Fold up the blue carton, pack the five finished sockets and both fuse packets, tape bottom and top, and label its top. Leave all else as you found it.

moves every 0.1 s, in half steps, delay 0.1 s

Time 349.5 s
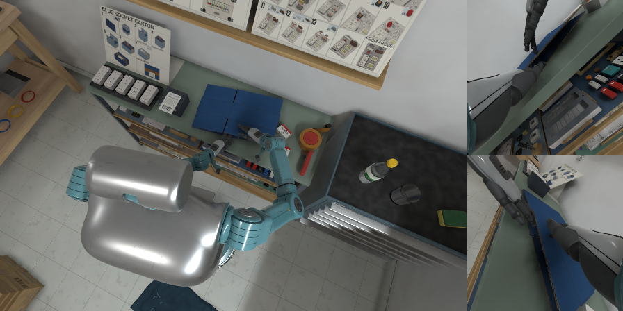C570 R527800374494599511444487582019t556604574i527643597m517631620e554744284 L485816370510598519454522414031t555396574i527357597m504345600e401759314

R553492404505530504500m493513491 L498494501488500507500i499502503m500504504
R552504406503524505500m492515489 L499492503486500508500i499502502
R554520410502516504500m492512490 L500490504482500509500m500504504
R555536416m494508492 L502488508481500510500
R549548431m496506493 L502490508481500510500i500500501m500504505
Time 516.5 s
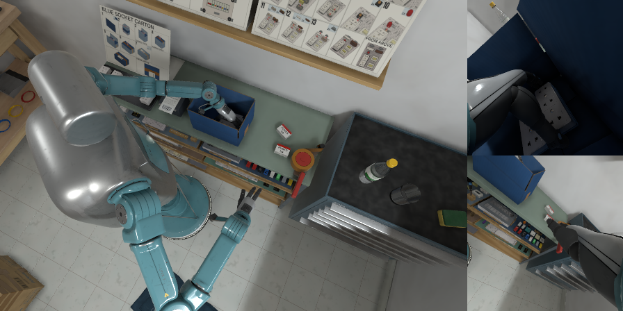C570 R513757282495600492553509584029t556604574i527644597m504653602e463702206 L494794395495599489409500541096t515521618i521385618m504384620e406733411

L495410503
L493400504
L490392503
L491388505
L491390505
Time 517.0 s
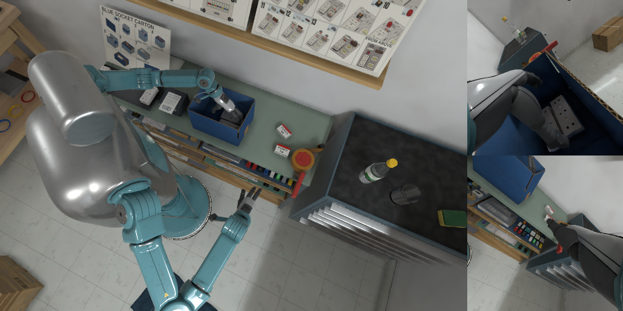C570 R513757282495600492553509584029t556604574i527644597m504653602e463702206 L493770396496599489409501540096t515521618i521385618m504384620e403729419

L485400506499494503500
L474414511497484504500
L458440518496470505500
L444464527496456505500
L435484530495448507500
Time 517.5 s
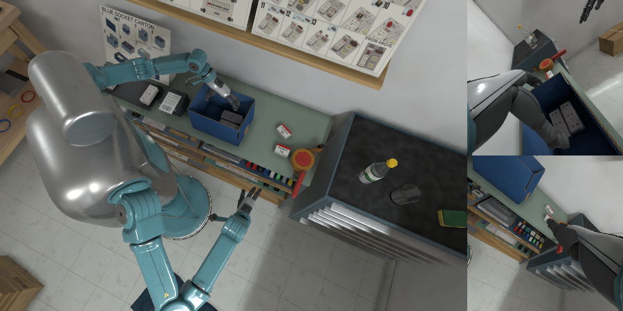C570 R513757282495600492553509584029t556604574i527644597m504653602e463702206 L487746399495599487404499530096t515521618i521385618m504384620e401723426

L431494532493444508500
L428502531493442508500
L428504531493442508500
L431506532495442507500
L432510534495442507500
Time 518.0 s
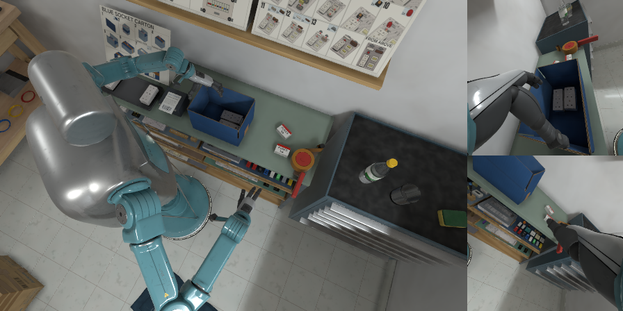C570 R513757282495600493553509584029t556604574i527644597m504653602e463702206 L469744407498598480402494480096t515521618i521385618m504384620e383726429

L437512538493440508500
L443514542493442508500
L449516545495442507500
L452518551495442507500
L453518552495442507500
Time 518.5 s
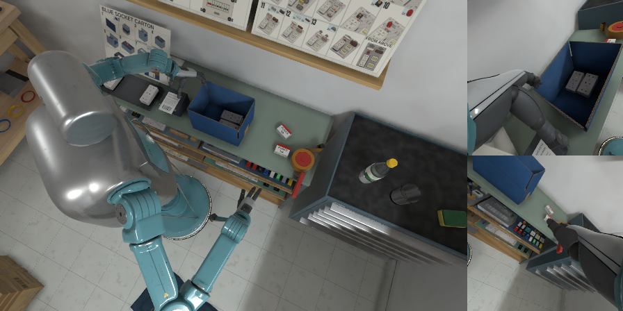C570 R513757282495600493553509584029t556604574i527644597m504653602e463702206 L454747417504597475426486434096t515521618i521385618m504384620e368727429

L450520551495442507500
L445522550495442507500
L440526548495442507500
L433528545493442508500
L428528539493442508500
